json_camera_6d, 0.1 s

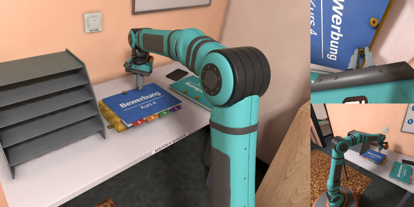R -79 -80 1087, -8 83 55, -94 -24 23, 16. Base. Camera 641, 8 -83 -56
{"arm": {"position": [-0.079, -0.080, 1.087], "rotation": [-0.323, 0.504, -0.801, -0.943, -0.241, 0.229], "gripper": 0.016}, "base": [0.000, 0.000, 0.000]}

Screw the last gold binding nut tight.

{"arm": {"position": [-0.079, -0.079, 1.087], "rotation": [-0.849, 0.240, -0.470, -0.522, -0.509, 0.684], "gripper": 0.011}, "base": [0.000, 0.000, 0.000]}
